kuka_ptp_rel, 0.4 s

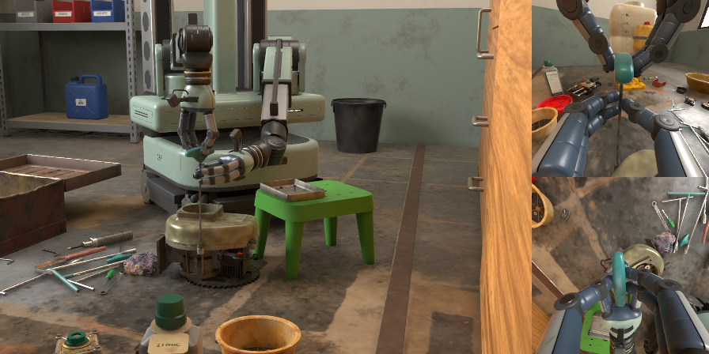R joints 18 95 195 0 -95 141, 632 -358 337, 0 0 -100, -93 -36 0, 10, tips 0 -15 145, 12 12 146, -12 12 146. L joints -31 69 200 106 -41 -26, 631 -352 277, 34 -93 -11, -94 -34 0, 0, tips 0 8 145, 12 -8 146, -12 -8 146. Torso joints 18. Camera 1989 -900 585, -87 45 -21, 46 89 0

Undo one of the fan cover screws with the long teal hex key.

R: PTP_REL {A1 -0.12, A2 0.02, A3 0.9, A4 -0.14, A5 -0.07, A6 -37.87}
R: GRIP(0.0)
